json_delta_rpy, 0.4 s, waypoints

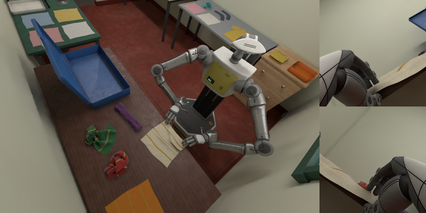R 591 -33 777, 83 17 -53, 52 11 85, 25, tips 15 31 134, 26 72 135, 7 71 135, -11 43 71. L 614 170 775, 81 -30 -50, -47 17 -86, 16, tips 16 -37 133, 25 -69 134, 7 -69 134, -11 -44 69. Base. Camera 1072 199 1776, -44 -32 -84, -74 66 14

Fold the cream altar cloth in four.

{"right": {"position": {"x": -0.3, "y": 0.3, "z": 3.9}, "grip": 0.15, "thumb": {"thumb_x": 1.1, "thumb_y": 6.1, "thumb_z": 0.6}, "index": {"index_x": 0.0, "index_y": -3.0, "index_z": 0.0}, "middle": {"middle_x": 0.0, "middle_y": -5.6, "middle_z": 0.0}, "ring": {"ring_x": 0.0, "ring_y": 0.0, "ring_z": 0.5}}, "left": {"position": {"x": -0.4, "y": -0.5, "z": 4.7}, "grip": 0.06, "thumb": {"thumb_x": -0.2, "thumb_y": -6.6, "thumb_z": -0.9}, "index": {"index_x": 0.0, "index_y": 4.7, "index_z": -0.2}, "middle": {"middle_x": 0.0, "middle_y": 3.6, "middle_z": -0.4}, "ring": {"ring_x": -0.2, "ring_y": 0.1, "ring_z": -4.6}}}
